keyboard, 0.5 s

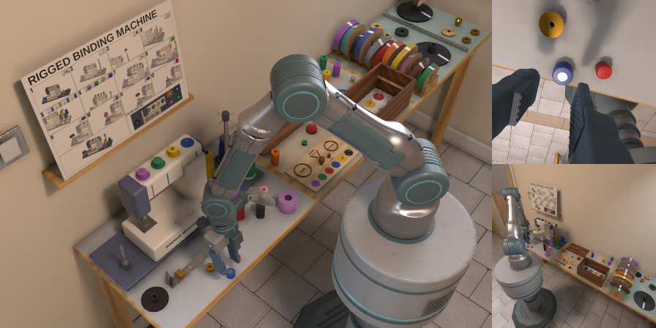R -32 1277 815, 14 99 -6, 66 -5 75, 36. Base. Camera 1341, 0 74 68, 100 0 0

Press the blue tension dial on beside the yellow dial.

> d6 f42 s3
